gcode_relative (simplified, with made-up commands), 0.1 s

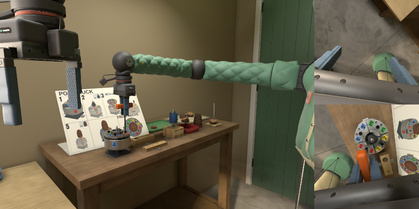R 839 33 179, 0 0 -100, 80 -59 0, 15. L 705 567 294, 0 0 -100, 0 -100 0, 110. Base. Camera 447 827 350, 30 -94 -16, -95 -30 -1

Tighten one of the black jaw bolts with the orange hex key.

T1 G91 G1 X0.3 Y0.1 Z-0.8 A0.0 B0.0 C-3.0 S0.4
